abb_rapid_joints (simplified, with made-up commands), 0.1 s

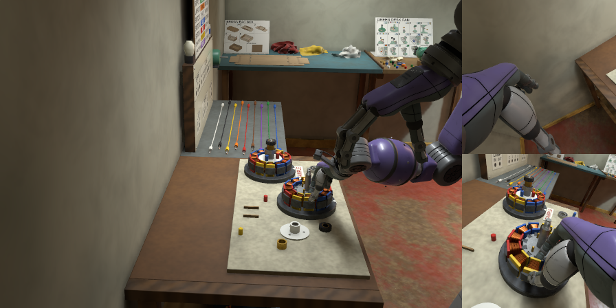R joints 17 12 -19 106 -32 -106 110, 416 -266 75, 35 -8 -93, -10 -99 4, 13, tips 15 28 125, 15 66 126, 7 45 64, -10 43 58. L joints 88 65 -50 124 71 -96 51, 420 242 415, 0 0 -100, -100 0 0, 96, tips 15 12 123, 21 -106 124, 4 -106 125, -13 -107 122. Torso joints 530. Base. Camera 645 870 684, 0 -92 -39, -100 0 1
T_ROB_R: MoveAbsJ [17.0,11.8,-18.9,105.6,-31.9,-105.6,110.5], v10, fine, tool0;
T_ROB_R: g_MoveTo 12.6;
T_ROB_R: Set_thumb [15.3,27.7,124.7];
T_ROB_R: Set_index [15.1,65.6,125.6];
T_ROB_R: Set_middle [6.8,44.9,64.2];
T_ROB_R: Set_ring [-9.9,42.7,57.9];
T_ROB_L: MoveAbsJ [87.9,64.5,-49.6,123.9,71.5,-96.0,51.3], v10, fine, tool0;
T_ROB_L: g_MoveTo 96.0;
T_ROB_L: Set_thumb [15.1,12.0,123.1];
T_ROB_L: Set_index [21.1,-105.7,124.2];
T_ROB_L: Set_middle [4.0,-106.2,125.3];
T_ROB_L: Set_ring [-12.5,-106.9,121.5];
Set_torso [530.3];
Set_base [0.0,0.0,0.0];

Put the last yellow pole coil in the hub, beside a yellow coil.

T_ROB_R: g_MoveTo 0.0;
T_ROB_R: Set_thumb [16.1,34.4,123.3];
T_ROB_R: Set_index [16.0,59.3,124.4];
T_ROB_R: Set_middle [6.8,45.0,64.5];
T_ROB_R: Set_ring [-9.8,42.6,58.0];
Set_base [0.0,-0.1,0.0];
